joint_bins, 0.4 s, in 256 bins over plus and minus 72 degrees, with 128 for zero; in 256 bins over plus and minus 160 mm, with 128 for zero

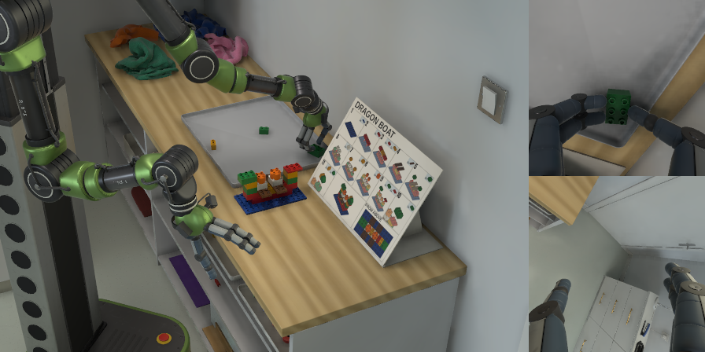R joints 6 -1 116 0 -106 -1, 560 -267 1024, 75 -7 -66, 66 -5 75, 126, tips 0 -75 146, 12 74 147, -12 74 147. L joints 39 23 47 -28 -37 -136, 498 594 786, 0 0 -100, 42 91 0, 26, tips 0 22 129, 12 -21 131, -12 -21 131. Torso joints 748. Base. Camera 1057 -1452 2106, -28 78 -56, 94 33 0

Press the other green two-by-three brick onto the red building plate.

128 128 128 128 128 128 255 128 128 128 128 128 128 128 128 128 128 128 127 128 128 129 33 128 124 128 128 132 128 128 132 128 128 128 128 128
